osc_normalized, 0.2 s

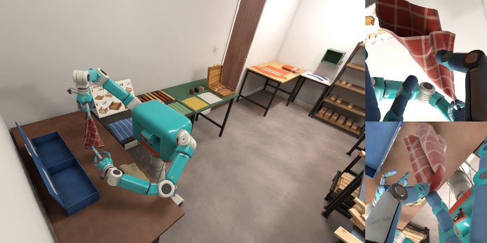R 436 -214 440, -1 -1 -100, -96 27 1, 0, tips 0 -4 122, 81 0 120, 0 8 123, -75 0 121. L 461 -69 194, -14 -99 -6, 93 -11 -35, 34, tips 0 24 123, 93 0 111, 0 -24 123, -96 0 109. Base. Camera 868 783 1116, -68 -47 -56, -65 75 15

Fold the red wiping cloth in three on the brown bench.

[0.001, -0.004, -0.002, 0.005, 0.002, 0.328, 1.00, 0.000, 0.000, 0.000, 0.000, 0.000, 0.000, 0.000, 0.000, 0.000, 0.000, 0.000, 0.000, 0.057, -0.078, 0.012, -0.263, -0.247, -0.025, 0.51, 0.000, 0.011, 0.006, 0.000, 0.000, 0.000, 0.000, -0.025, 0.012, -0.008, 0.000, -0.004, 0.000, 0.000, 0.000]
